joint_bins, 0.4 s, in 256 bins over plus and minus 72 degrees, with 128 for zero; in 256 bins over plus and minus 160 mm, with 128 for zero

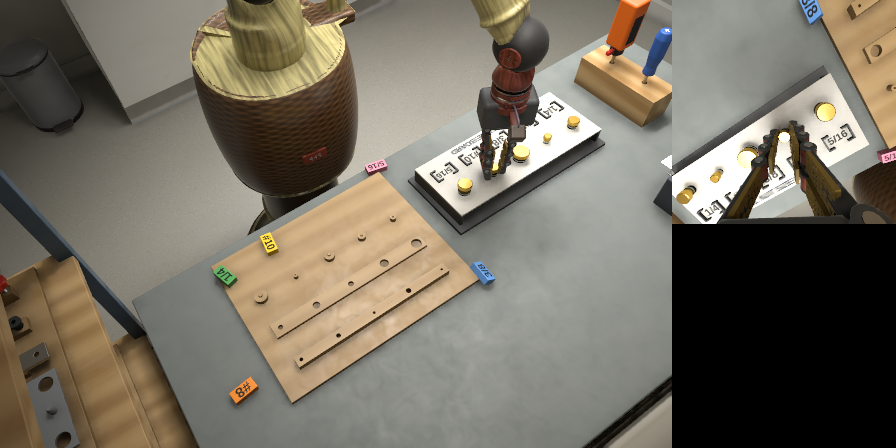R joints -29 15 36 93 0 36 -126, 503 265 74, 0 0 -100, -42 -91 0, 17. Torso joints 261. Base. Camera 1026 -256 891, -55 19 -81, 45 89 -9

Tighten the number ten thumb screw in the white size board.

128 128 128 128 128 128 212 0 128 128 128 128
